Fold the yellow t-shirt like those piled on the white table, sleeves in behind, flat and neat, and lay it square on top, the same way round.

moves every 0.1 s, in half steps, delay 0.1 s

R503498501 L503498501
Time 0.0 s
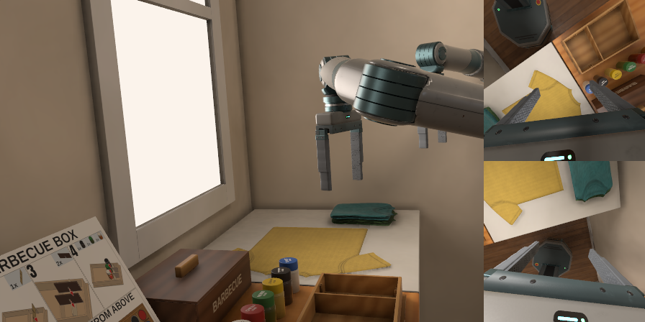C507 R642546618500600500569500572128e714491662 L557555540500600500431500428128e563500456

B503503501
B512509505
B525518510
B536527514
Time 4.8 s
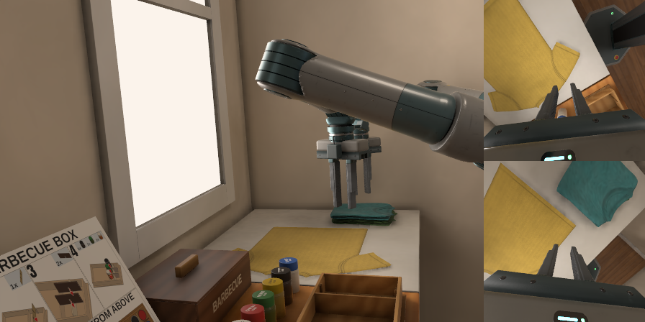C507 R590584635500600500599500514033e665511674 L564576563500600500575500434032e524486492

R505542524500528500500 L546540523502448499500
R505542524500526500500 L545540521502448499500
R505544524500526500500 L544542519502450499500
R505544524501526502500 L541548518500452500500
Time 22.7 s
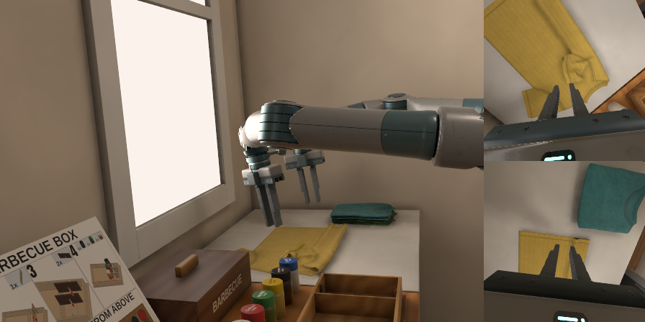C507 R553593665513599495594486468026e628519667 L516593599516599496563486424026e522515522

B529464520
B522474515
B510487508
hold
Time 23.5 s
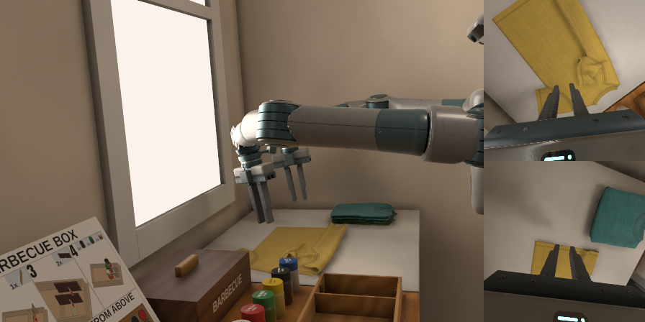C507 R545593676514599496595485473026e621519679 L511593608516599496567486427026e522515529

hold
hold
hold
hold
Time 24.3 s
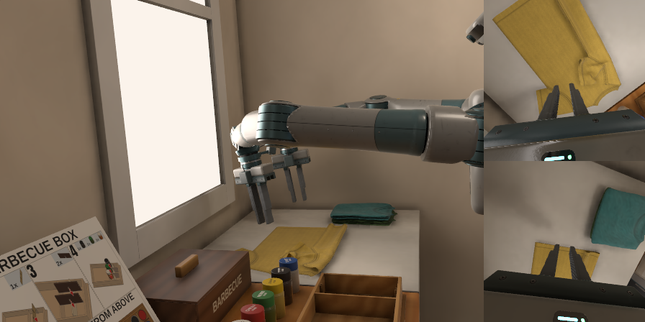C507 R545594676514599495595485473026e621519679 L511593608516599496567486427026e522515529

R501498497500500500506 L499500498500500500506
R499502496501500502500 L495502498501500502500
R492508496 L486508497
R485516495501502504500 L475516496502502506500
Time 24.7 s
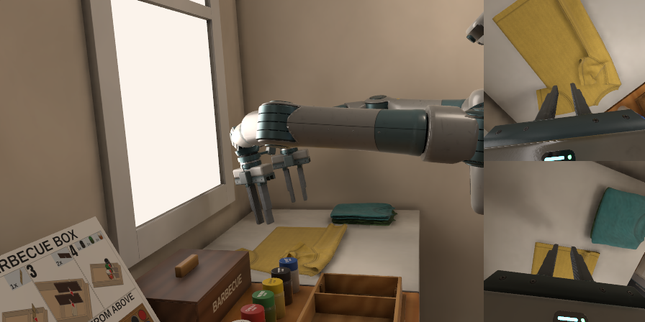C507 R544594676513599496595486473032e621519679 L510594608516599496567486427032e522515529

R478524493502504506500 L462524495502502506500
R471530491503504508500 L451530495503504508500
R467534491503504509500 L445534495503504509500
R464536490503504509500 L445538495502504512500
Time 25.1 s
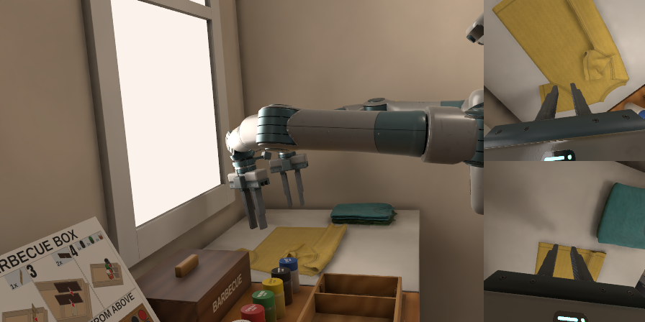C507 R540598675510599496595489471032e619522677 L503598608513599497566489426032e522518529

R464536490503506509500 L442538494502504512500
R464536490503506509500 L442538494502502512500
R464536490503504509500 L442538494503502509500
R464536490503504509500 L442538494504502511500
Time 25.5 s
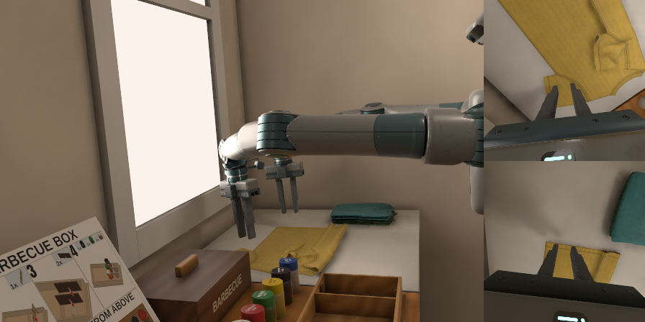C507 R534604674506600498595494468032e616526675 L494605607507600498565494425032e522521530

R466536489503504508500 L444534493503504509500
R469532492503504508500 L449532493503504509500
R474526493503504508500 L457526494501504508500
R482520492 L469520497501502508500
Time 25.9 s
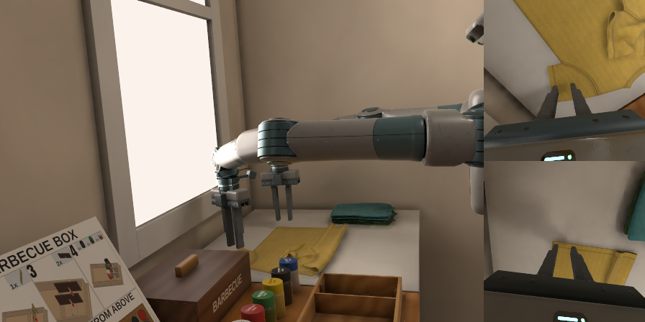C507 R529610672502600499594498466032e612530672 L485610606503600499564498423032e522525531

R490512495 L480510499
L491504499501500504500
hold
hold
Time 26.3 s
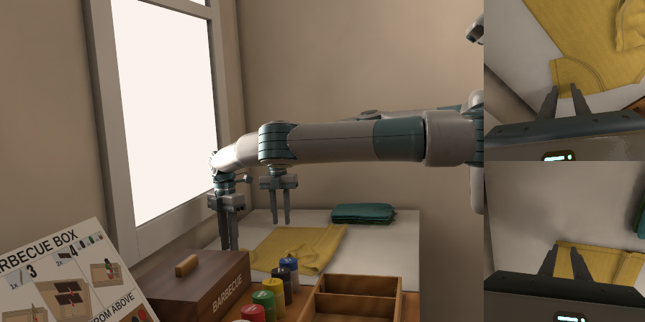C507 R527612672500600500594499465032e612531671 L482612606500600500564500423032e522526532

R502498499
hold
L502498499
hold
hold
R504498499
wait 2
Re493496494
Re493486492
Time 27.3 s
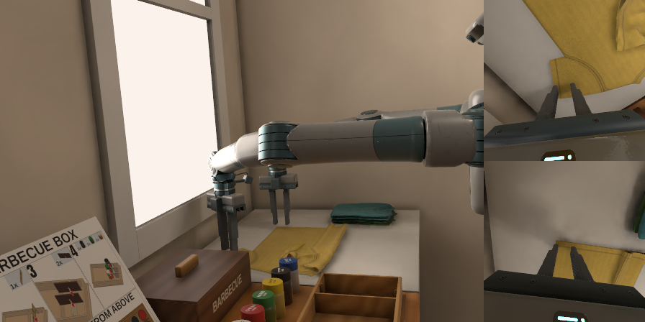C507 R527612672500600500594500465032e612531671 L482612606500600500564500423032e522526532

Re490474489
Re486464486
Re484452480
Re484450480
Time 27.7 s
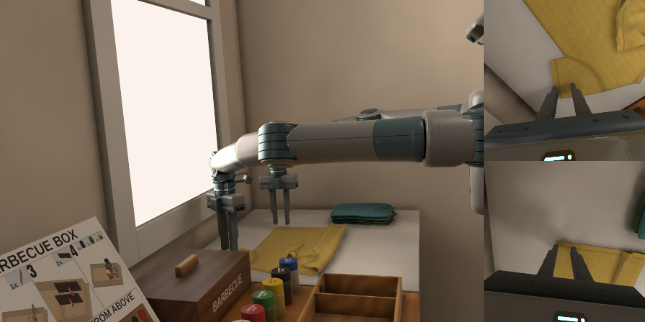C507 R527612672500600500594500465032e612530671 L482612606500600500564500423032e522526532

Re484450480
Re483448478
Re483448478
Re483448478
Re483448478
Re483448478
Re483448478
Re483448478
Re483448478
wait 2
R504500499 L504502499
R504506499 L504508499
R504512499 L504514499
R502518499 L502518499
R502518499 L502518499
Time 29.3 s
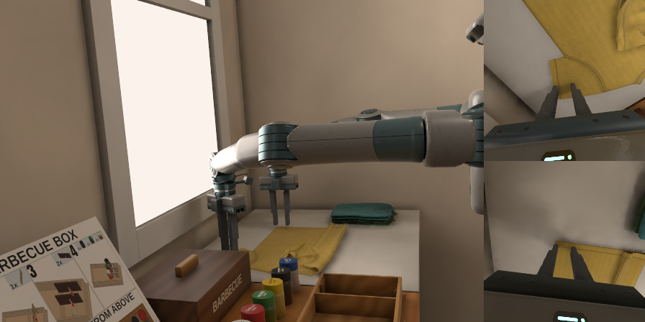C507 R527613672500600500594500465032e612531671 L483614606500600500564500423032e522528532

R502514499 L502514499
R502510499 L502510499
R504508499 L502508499
R504506499 L502508499
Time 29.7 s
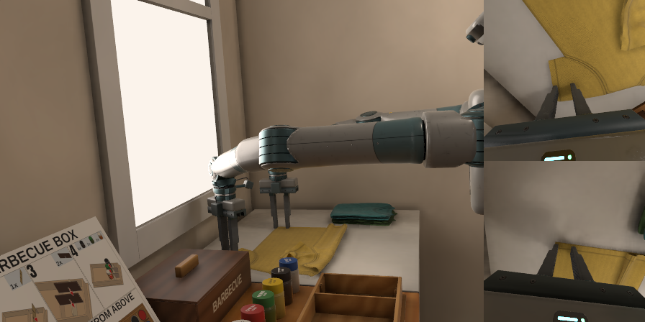C507 R527616672500600500594500465032e611532670 L482616606500600500564500423032e522529532

R504508499 L502508499
R502508499
R502510499
hold
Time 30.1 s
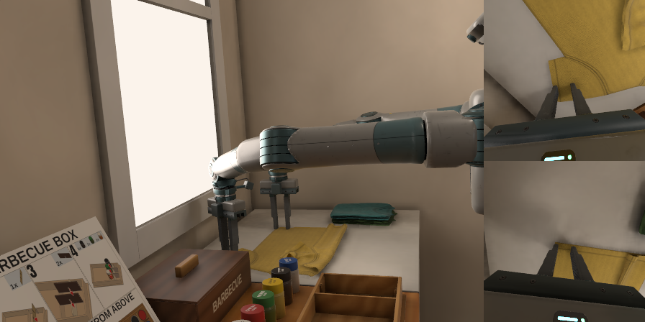C507 R527616672500600500594500465032e611533670 L482616606500600500564500423032e522529533

hold
R502508499500500500497 L501506497500500500497
hold
R502508499501500502497 L503506497500500500497
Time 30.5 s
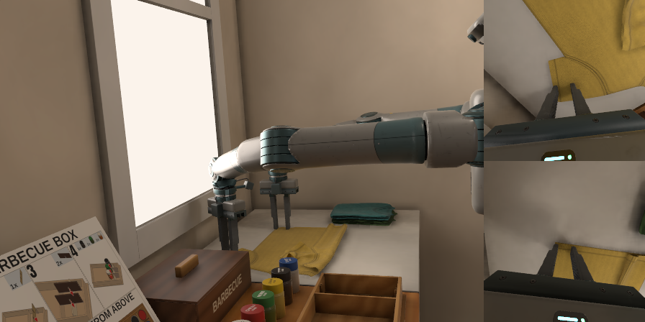C507 R527616672500600500594500465030e611533670 L482616606500600500564500423030e522529533

R502506499
R502506499501500502497 L504506499500500500497
hold
R502504499500500500497 L502506499499500498497
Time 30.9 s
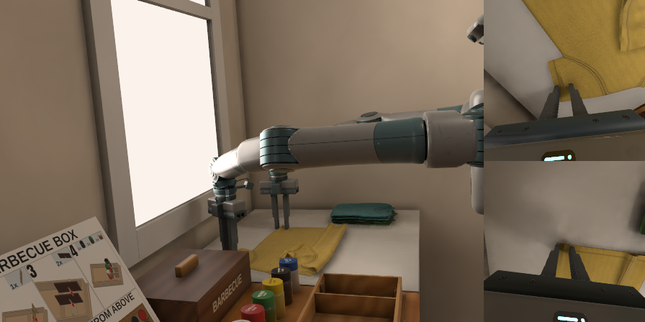C507 R527616672500600500594500465024e611533670 L482616606499600501564501423024e522529532

hold
R502506499500500500497 L501506497497500499497
L503504497
R502504499500500500497 L503506497500500500497
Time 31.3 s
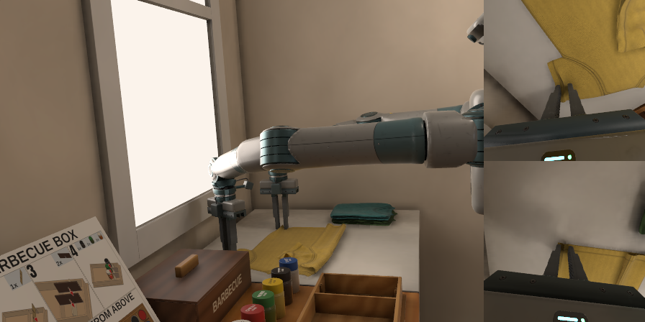C507 R527616672500600500594500465019e611533670 L482616606500600500564500423019e522530533

hold
R502506499500500500497 L503506497500500500497
hold
R502506499501500502497 L503506497498500501497
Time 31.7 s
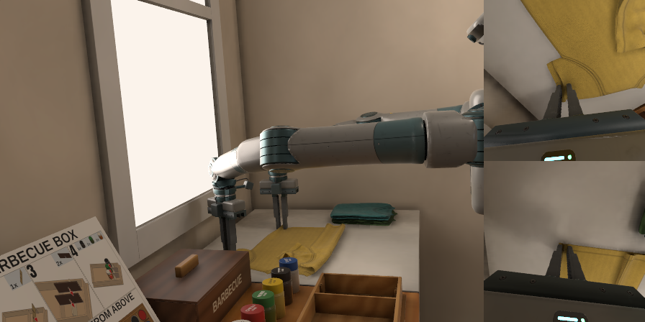C507 R527616672500600500594500465013e611533670 L482616606500600500564500423013e522529533

hold
R503504501500500500497 L503506497500500500497
hold
R502506499500500500497 L501506497500500500497
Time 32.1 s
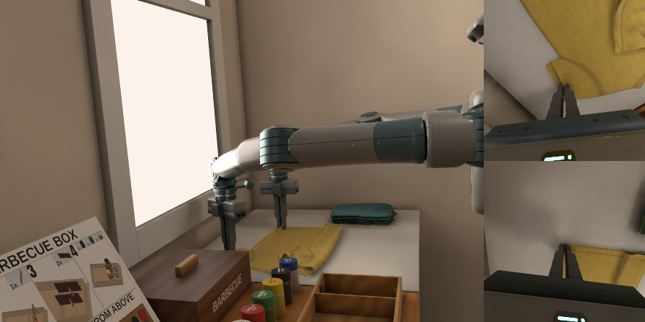C507 R527616672500600500594500466006e611533670 L482616606499600500564501423006e522529532

hold
hold
hold
R502504499
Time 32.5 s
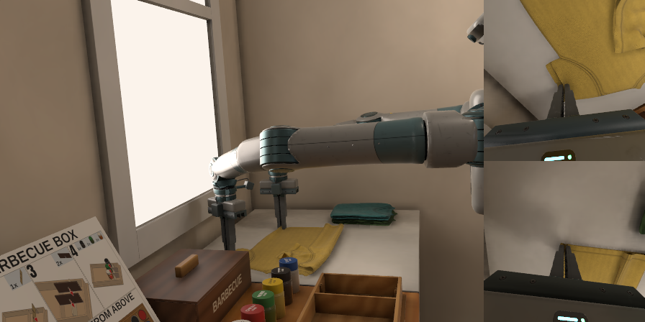C507 R527616672500600500594500465004e611533670 L482616606499600500564501423004e522529532

R502504499500500500508 L503506497499500498508
hold
R502506499500500500508 L504506499499500498508
hold
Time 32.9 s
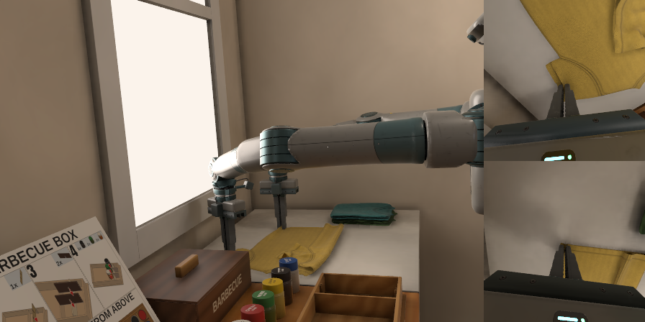C507 R527616672500600500594500465005e611533670 L482616606500600500564500423005e522529533

hold
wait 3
R502504499498500501505 L501504497501502502505
R504502500499502503500 L503500497
R504500500 L503494497500500504500
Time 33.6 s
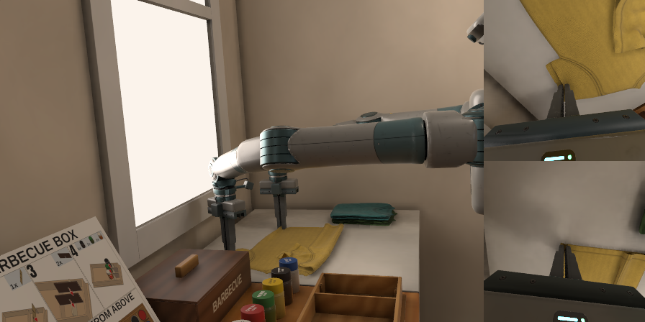C507 R527616672500600500594500465005e611533670 L482616606499600501564501423005e522529532

R504496499501500504500 L505484496500500506500
R504492499504500505500 L508472497503498509500
R506486498507500506500 L509462497505496513500
R508480499507500506500 L515452494508492516500
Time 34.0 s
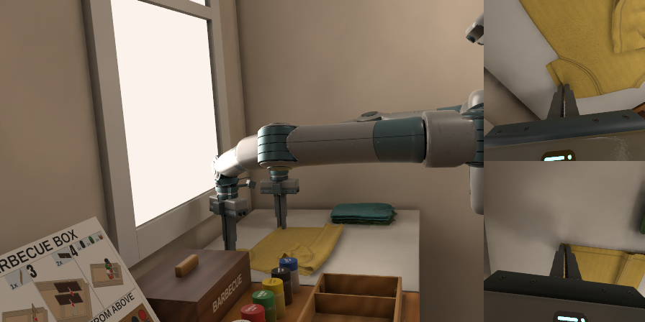C507 R527616672498600502594502465005e613532672 L483613606495600502564504423005e521526529

R509476497507500508500 L521448492508488516500
R512476498507500508500 L528444490509484518500
R515476494507500508500 L534444488511482517500
R517478494507500508500 L539446485511478517500
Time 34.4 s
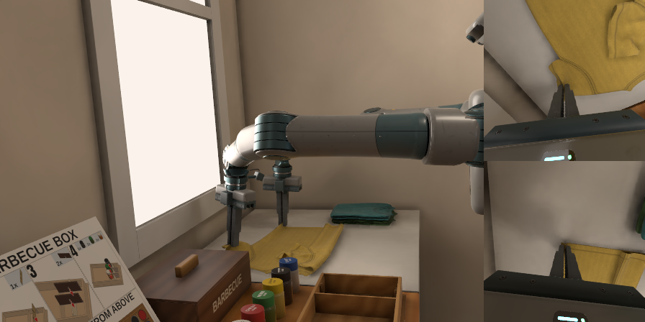C507 R529612671494600506593508465005e617529676 L486605605485599505569515429005e519518521

R519478493507500508500 L543448484513474517500
R521478492507500508500 L549454482514472516500
R521480492507500508500 L553456481514470516500
R523482492507500508500 L556462479516468515500
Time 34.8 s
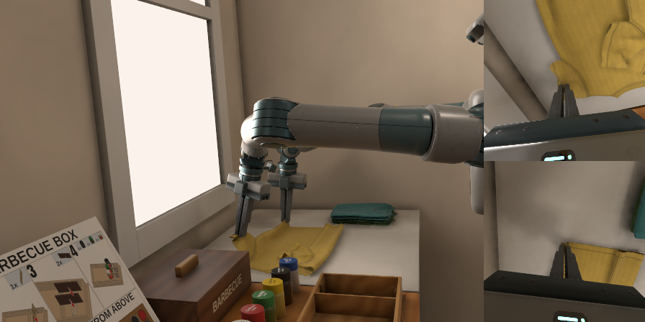C507 R532609670489599510593514466004e621525680 L494597602473596510577528443004e519511513

R523484492507500508500 L558466479518466515500e502468471
R524486491507500508500 L559472476521464516500
R526488490507500508500e523486517 L561478475521464516500
R526492490507500508500e520482514 L564484476522464513500
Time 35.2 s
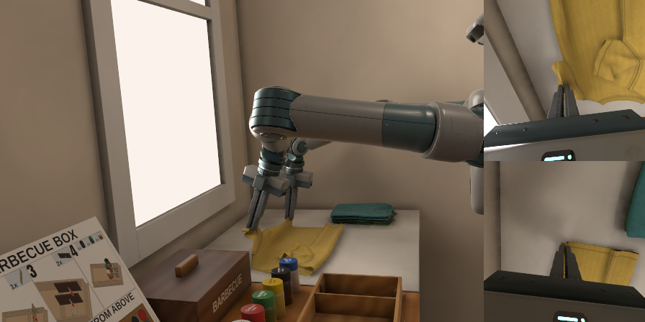C507 R535607669485598514592519466004e625523683 L502593599463592514583539459004e519506508

R526494490507500508500e520486514 L564490476522464513500
R524494491507500508500 L562496477524466513500
R524496491505500509500 L560502478524468513500
R523500492505500509500 L554508480523470511500
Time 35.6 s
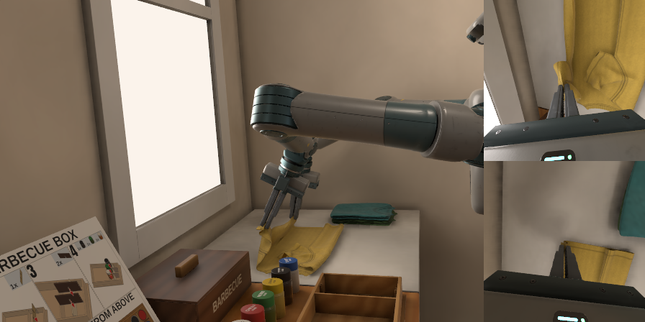C507 R539606668480596518591525467004e629520686 L513592595453586518585550483004e519506506

R519502493505500507500 L547510483521474509500
R514502493506500504500 L538510486516480509500
R513502495506500504500 L530508489514484508500
L523506492508490505500
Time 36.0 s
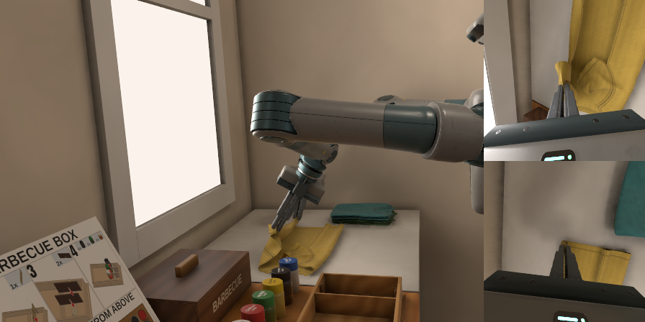C507 R541607667478595521590528468004e631520687 L518594593447583520584554496004e518510508

R508500497 L517506494506492504500
hold
hold
hold
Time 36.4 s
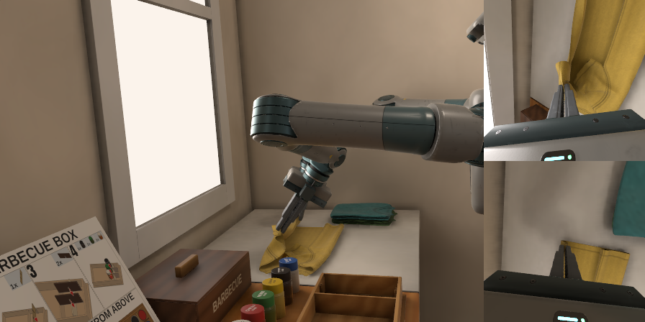C507 R542607667477595521590529468004e632520687 L520595592445581520583556501004e518511509

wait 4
L502498499
hold
hold
R504496499501500502500 L506496500505498502500
R505496496503500503500 L510496498508494504500
R509498497507500506500 L518504496514490508500
R511502494507500506500 L526514490516486509500e499526520
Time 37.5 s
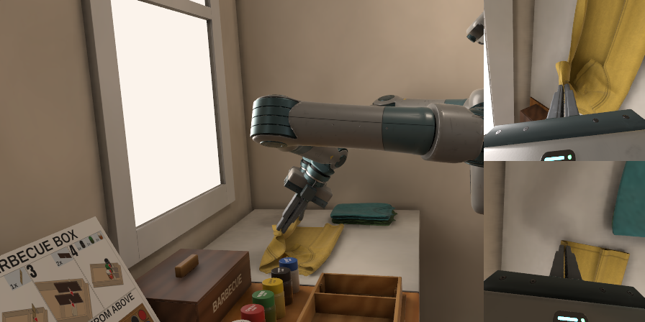C507 R542607666476595522590530469004e632520688 L521595592444580521582557503004e518512509

R513506495507500508500 L530526489517486513500
R513510495507500508500 L530532489518486515505
R511514496507500508500 L528538490516488515500
R509514497507500506500 L524542491516488515500
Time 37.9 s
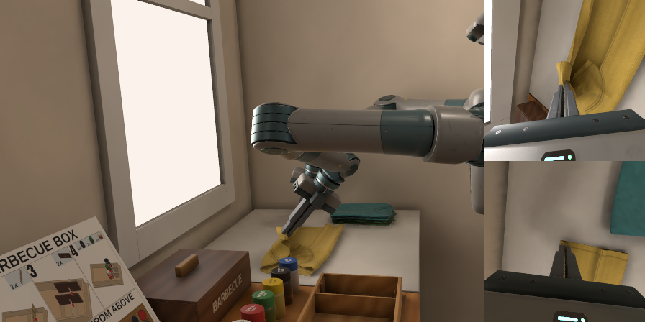C507 R544608666472593526589535470004e633521689 L525599591437574524578561515004e518519514

R508516497507500506500 L519544493514492514500
R506514498507500506500 L513542495512494515500
R506512498505500507500 L509534497509496514500
R504508499504500505500 L506526498506498511500
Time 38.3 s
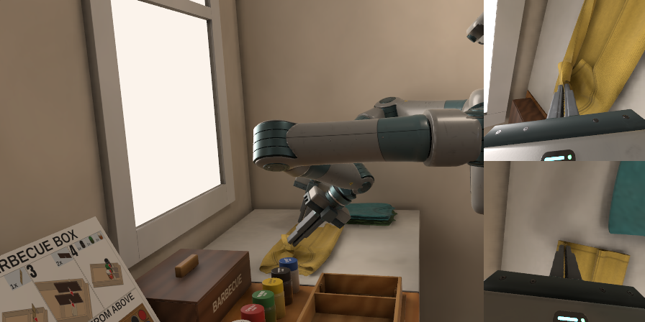C507 R544611665469591529587539471004e634523689 L527606590431567526572566523004e518529519

hold
R502502499 L502506499
hold
hold
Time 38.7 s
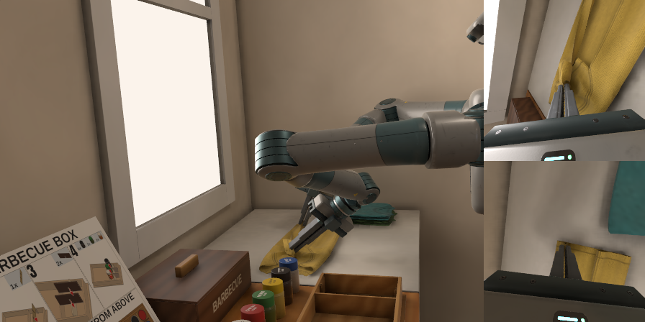C507 R545612665468590530587541472004e634524689 L528608590428564527569568525004e519531520

hold
R502496499500500500522 L502496499500500500522
R502494499 L502492499
R502492499 L503490497
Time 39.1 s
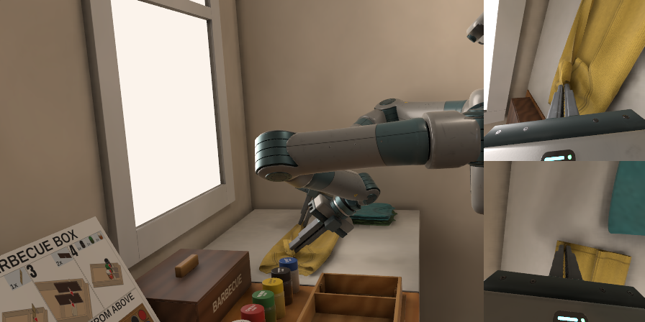C507 R545612665468590530587541472027e634523689 L528609590428564527569568525022e519531520

R504490499e494492496 L506488498
R511488494499500496500 L516488496496502495500e500482504
R520484491497500491500 L526488497495502491500
R527478488494502485500 L535482496491504486500
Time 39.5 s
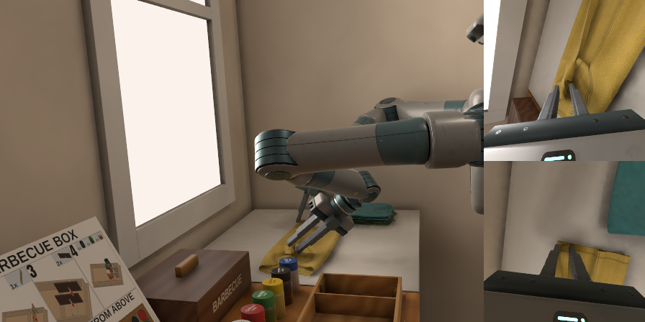C507 R545611665469590530587540472026e634522689 L529607589429565527570567524026e519529520

R532472488492502484500 L537476495490504485500
R531468486491498482500 L536468493485506478500
R531466486492494479500 L535464491483510472500
R529464485491492476500 L535462491479512467500
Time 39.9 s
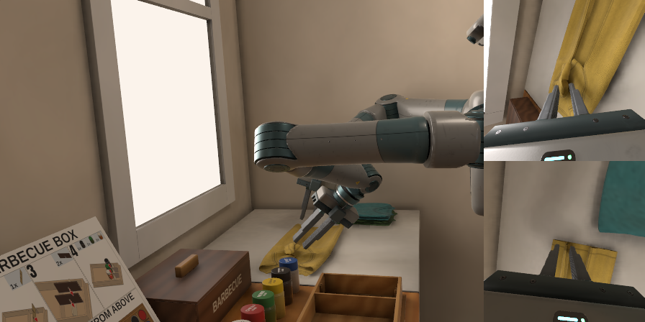C507 R550607663477594526590531470026e635518689 L534604589436573524577562518026e519523519

R529462485491490476500e490470491 L534462489479512465500
R526458484491490476500 L533462490478512463500
R528458483491488476500 L533460490479512461500
R527458481489488476500 L531458493479514461500e504448464
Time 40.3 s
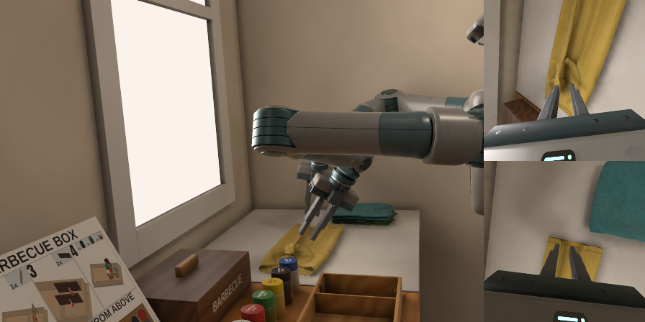C507 R555600661489597520595516475026e634513688 L540597587455587518589545505026e518514513

R525458482489490476500 L529458491480514463500
R522460483492490477500 L526458495481512466500
R518466485493492481500 L521462494484510469500
R514474486494494485500 L516472496489508476500
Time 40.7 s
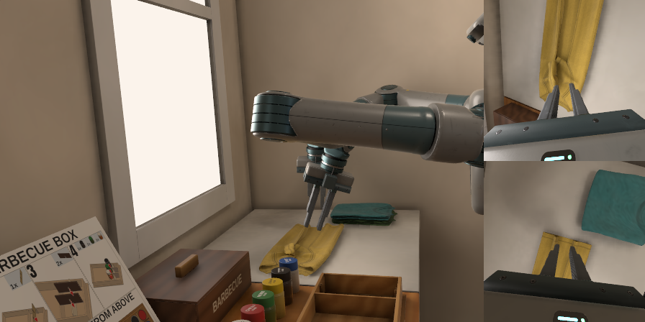C507 R558595659499599515598504479026e632510686 L544592586471595511595529495026e519507509

R510480492496496489500 L511480496492506484500
hold
R504492499
L502496499
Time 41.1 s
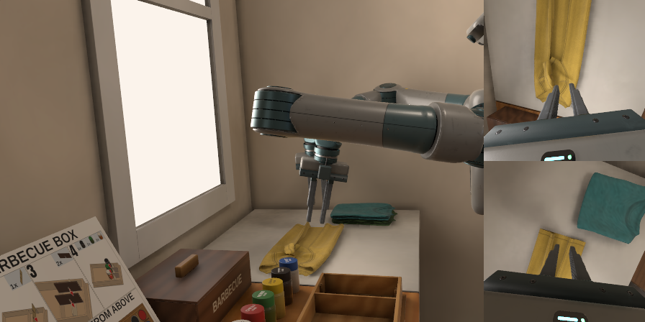C507 R559592657505599513598498481026e631509685 L545589586480598508598520491026e519506507

hold
hold
hold
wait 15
R498498501500500500495 L496498501499498498495
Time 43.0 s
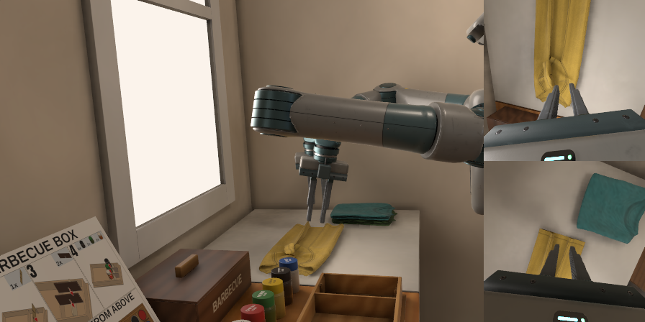C507 R559592657505599513598498481023e631509685 L545589586481598507598520491026e519506507

R492500501 L489500504499498496500
R484502504499504503495 L477500508497498492495
R475504507499506503500 L464502511497498491500
R466508511499508503495 L451504516495498487495
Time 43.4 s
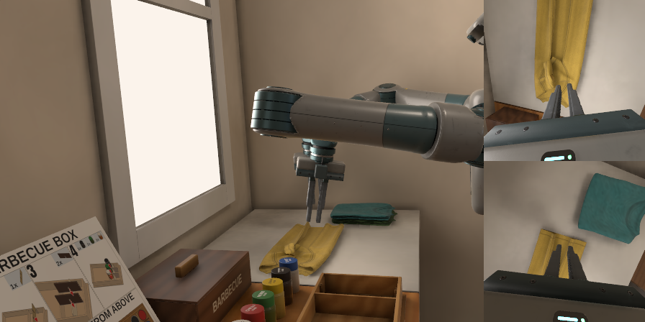C507 R557593658505599512598498480016e630510685 L542589587484598506598517492016e519507507

R460512513499508503500 L441508520494496483500
R456516514499510503497e469514479 L437512519492496479497
R457520516499512503500 L435518520494494479500
R461522515499512503497 L439520518494494479497
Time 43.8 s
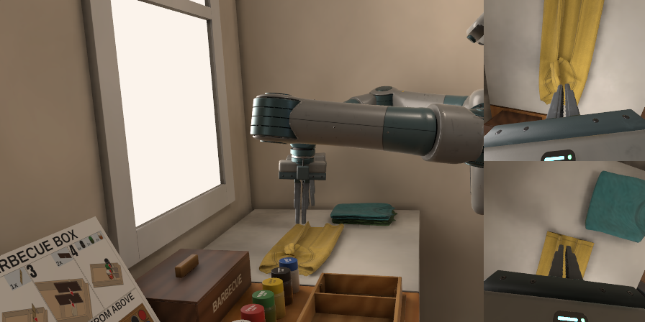C507 R550595660504599511597499475007e626512682 L532591590494600502600506493006e518511507

R464526513499512503500 L441524520494496479500
R468528512497510503500 L445526518493496481500
R470532511497508503500 L447530518494498483500
R474536510497508503500 L452540514494498485500e501532536
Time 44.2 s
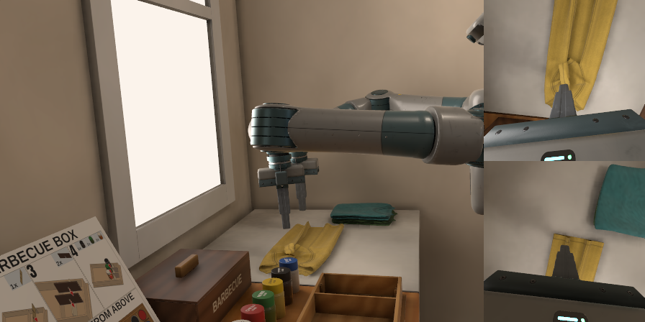C507 R544600662504599509595499469000e622516680 L523595593506600498600494496000e518516510

R477542508499508503500 L455550512495498487500
R485546506499506503500 L469558507497500491500
R491546503 L481560505498500494500
R498540501 L494556500
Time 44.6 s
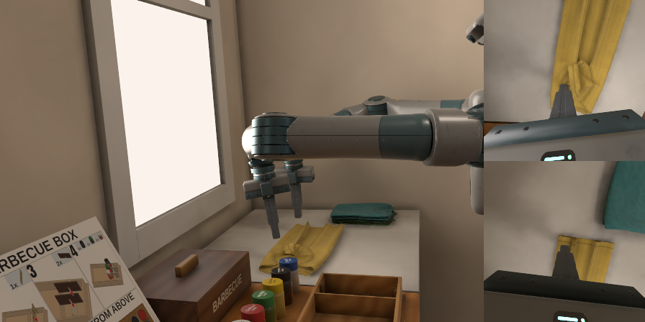C507 R541607663503600508594500466000e620521678 L517604595513599495599487496000e518522514

R502534499 L500548500
R504524499 L504536499500500500500
R504518499 L504524499
L504512499
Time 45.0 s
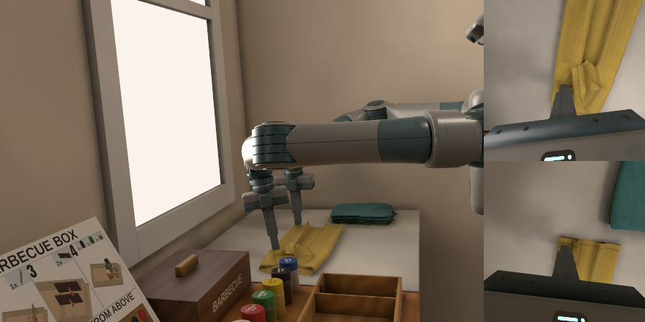C507 R541612663503600508594500466000e620524678 L517611595513599495599487496000e518526515

hold
hold
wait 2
R504498499 L504498499
R506498498 L508498499
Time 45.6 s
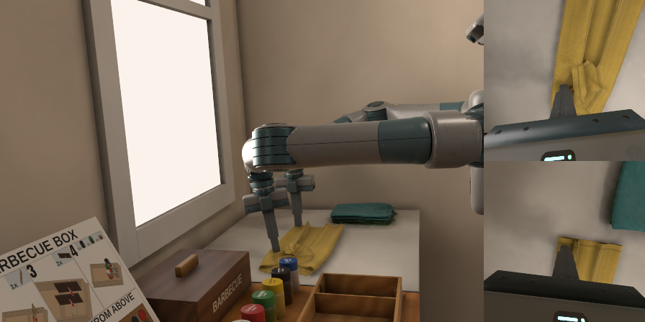C507 R541612663503600508594500466000e620525678 L517611595513599495599487496000e518526515

R510500498 L516498498
R516500496 L525498499
R519502495500502500500 L533498498
R523502492 L537498497
